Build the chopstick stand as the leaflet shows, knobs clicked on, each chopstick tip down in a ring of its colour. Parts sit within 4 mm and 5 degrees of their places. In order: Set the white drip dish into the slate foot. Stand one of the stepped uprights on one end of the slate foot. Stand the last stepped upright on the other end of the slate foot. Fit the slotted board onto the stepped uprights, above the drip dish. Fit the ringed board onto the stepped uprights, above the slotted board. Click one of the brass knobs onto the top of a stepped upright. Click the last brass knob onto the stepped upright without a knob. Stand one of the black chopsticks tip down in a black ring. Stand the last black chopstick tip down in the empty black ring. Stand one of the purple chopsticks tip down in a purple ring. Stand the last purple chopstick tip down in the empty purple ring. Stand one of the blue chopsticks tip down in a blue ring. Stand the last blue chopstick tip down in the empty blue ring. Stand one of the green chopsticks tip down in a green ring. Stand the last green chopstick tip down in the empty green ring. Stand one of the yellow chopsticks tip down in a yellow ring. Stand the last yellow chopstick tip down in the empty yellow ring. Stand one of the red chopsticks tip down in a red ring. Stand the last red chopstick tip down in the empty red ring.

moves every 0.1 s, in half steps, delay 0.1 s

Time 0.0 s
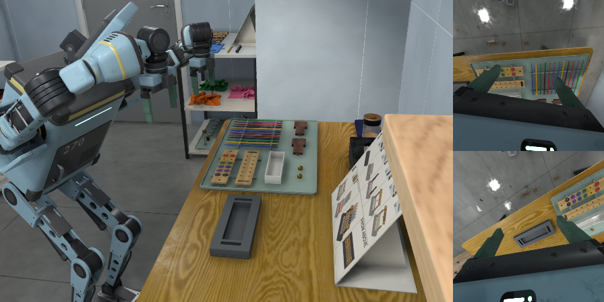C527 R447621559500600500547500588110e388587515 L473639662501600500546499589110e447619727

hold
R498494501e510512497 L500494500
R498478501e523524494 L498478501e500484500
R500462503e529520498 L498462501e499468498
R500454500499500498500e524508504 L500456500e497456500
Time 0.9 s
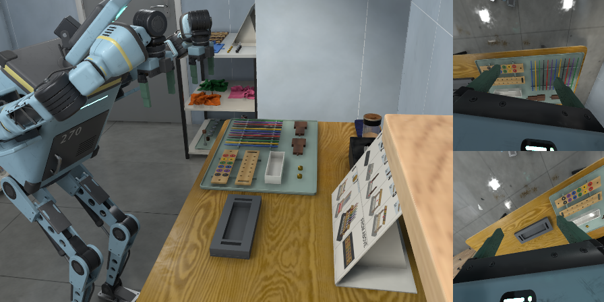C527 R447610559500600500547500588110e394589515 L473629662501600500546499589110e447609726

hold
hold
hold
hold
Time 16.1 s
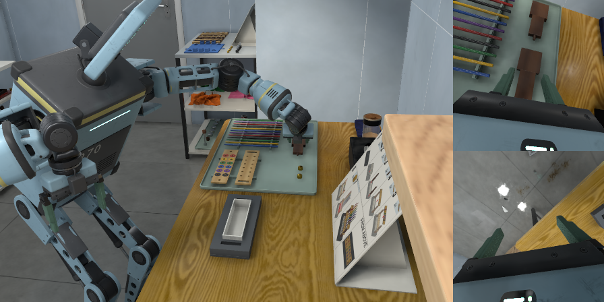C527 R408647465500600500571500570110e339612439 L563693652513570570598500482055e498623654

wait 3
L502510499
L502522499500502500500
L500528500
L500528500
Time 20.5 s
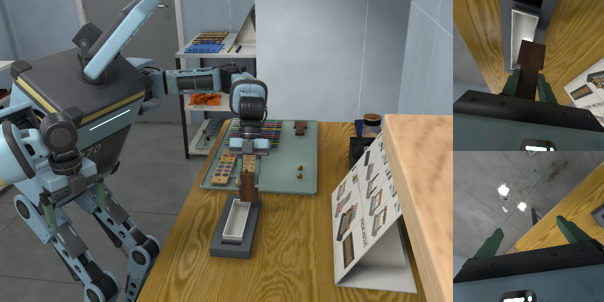C527 R408647465500600500571500570110e339612439 L507669528492589455598499481037e502619631

L454488391467500506500e498522446
L455496395468498505500e496524447
L463518415474498503500e494536454
L474538439480500503500e493542465
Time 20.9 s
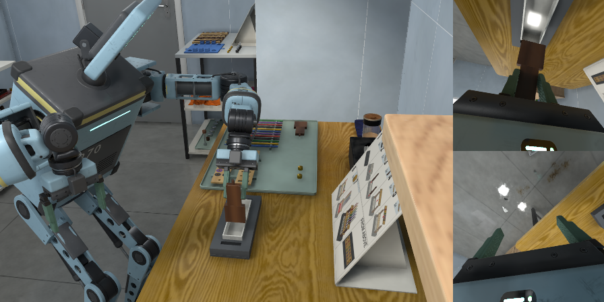C527 R408647465500600500571500570110e339612439 L497667506488576436598500481037e501624620

L488542466e494534479
L497536487496500501500e497522493
L500520497
hold
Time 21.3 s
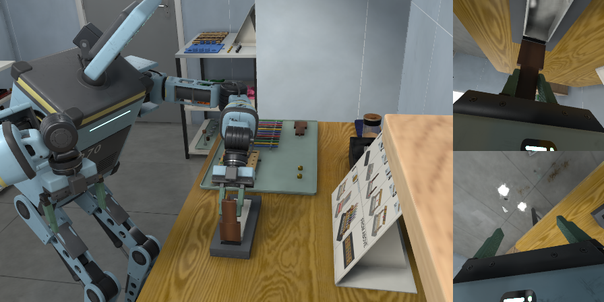C527 R409647465500600500571500570110e339612439 L495675499487571430598500481037e500631615

hold
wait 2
L500502500499500498500
L500506500
L500508500
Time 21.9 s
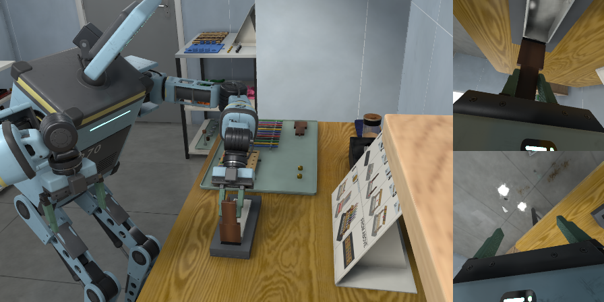C527 R408647465500600500571500570110e339612439 L495675499487571430598499481037e500631615

L503508500
L500508500
L500510500
L500514500
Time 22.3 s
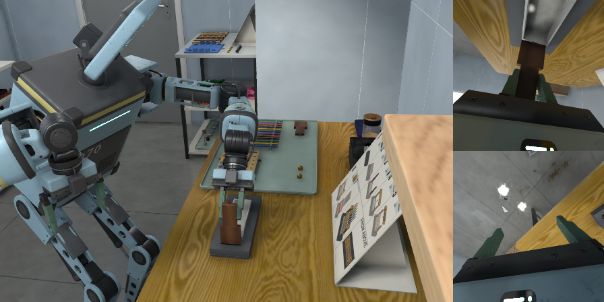C527 R408647465500600500571500570110e339612439 L495677499487570430598499481037e500633615

L500516500
L500518500500498500500
L500516500
L500512500
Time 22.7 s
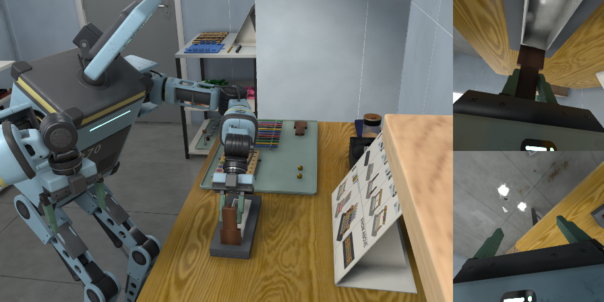C527 R408647465500600500571500570110e339612439 L495680499488570430598499482037e499634615

L500506500
hold
hold
L500500500500500500519
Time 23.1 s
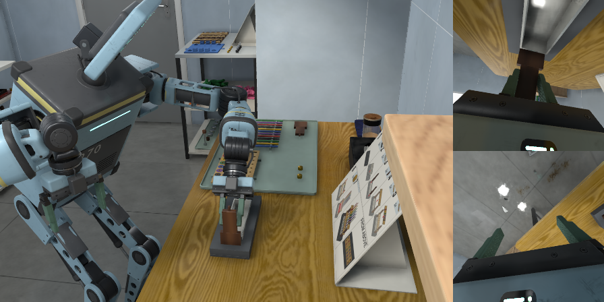C527 R408647465500600500571500570110e339612439 L495682499488570430598499482037e499635615

hold
hold
hold
L501500502
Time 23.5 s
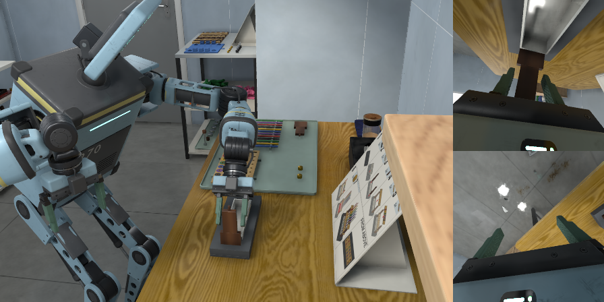C527 R408647465500600500571500570110e339612439 L495682499488570430598499482056e499635615

L503490513
L506480526
L516476552506500498500e509476544
L524482575513502497500e509470557
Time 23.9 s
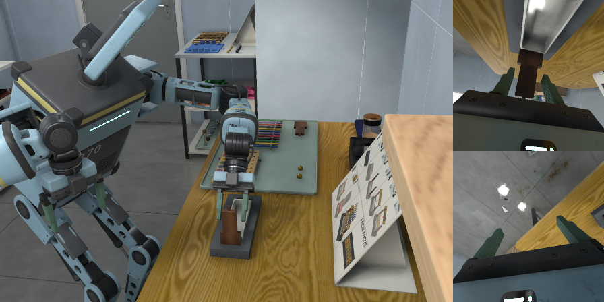C527 R408647465500600500571500570110e339612439 L496679503488571430598499482056e500634618

L534494593519502498500e507472563
L538506602523500497500e504476566
L541512606525500496500e500482564
L542510604525500496500e497480561
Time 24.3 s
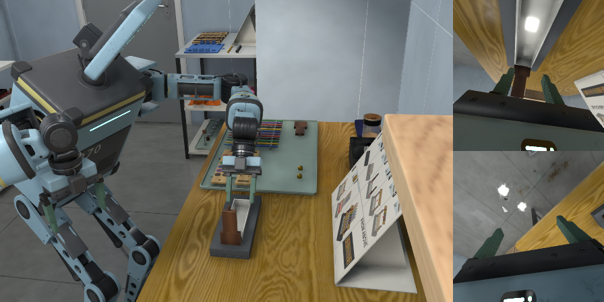C527 R408647465500600500571500570110e339612439 L502678521490579439598499482056e501629631

L542510604525500496500e495480561
L541512606527500496500e494482553
L541512606527500496500e492484550
L541510606525500496500e491486546
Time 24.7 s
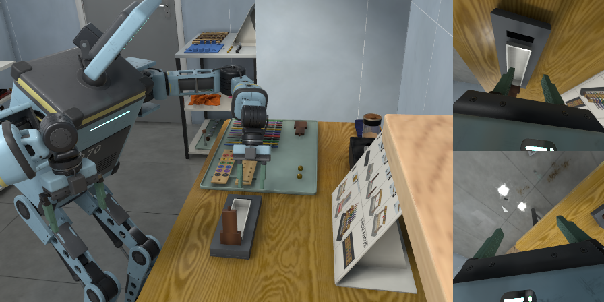C527 R408647465500600500571500570110e339612439 L512681546493590457598499482056e500625644

L544510606525502496500e487486551
L542512607526502497500e488490543
L542510604526500494500e487490541
L542510604526500494500e487490536
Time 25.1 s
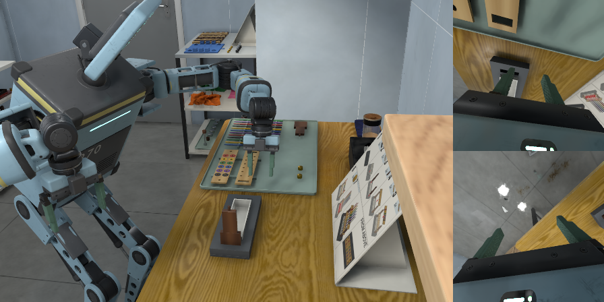C527 R408647465500600500571500570110e339612439 L521683569496597474598499481056e498622655

L542508604525500496500
L542508607525500496500
L542508607526500494500
L542508604526500494500
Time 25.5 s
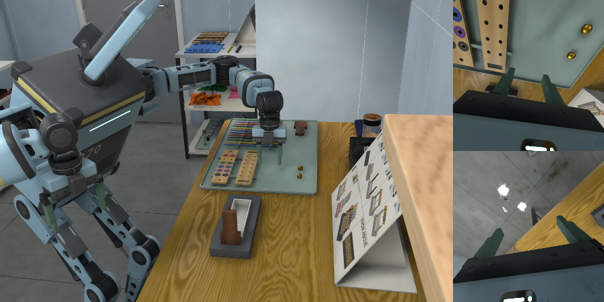C527 R408647465500600500571500570110e339612439 L530685592500600493598499481056e494621663

L542508604525498496500e487490526
L542508604525498496500
L542506604526500494500
L544508606526500494500
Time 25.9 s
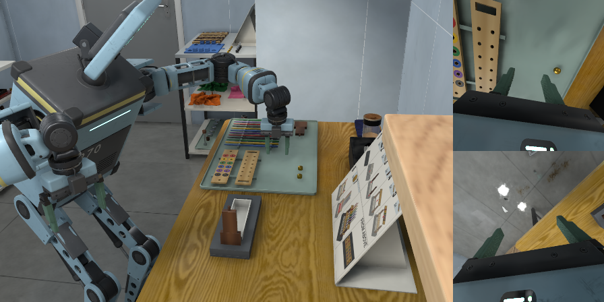C527 R408647465500600500571500570110e339612439 L540686615503599511598499481056e491620669

L541508603525500496500
L541506603525500496500
L542506604526500494500e495496509
L544506606526500494500
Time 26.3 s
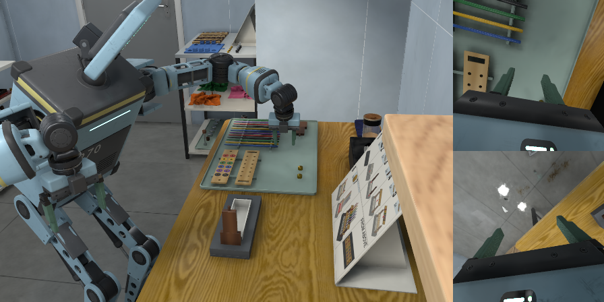C527 R408647465500600500571500570110e339612439 L547687635506596527598500481056e489621673

L542506604523500494500
L541508606523500494500
L541510603525500493500
L543510602526500494500
